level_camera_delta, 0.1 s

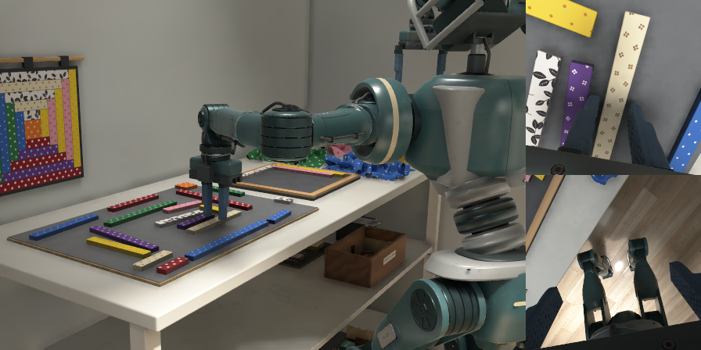R 416 108 1643, 0 100 0, 97 0 26, 110. L -101 385 1300, -1 100 0, 84 1 -54, 30. Base. Camera 419, 0 22 97, 100 -1 0

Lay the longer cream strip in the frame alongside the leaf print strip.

R500500500 L500509500
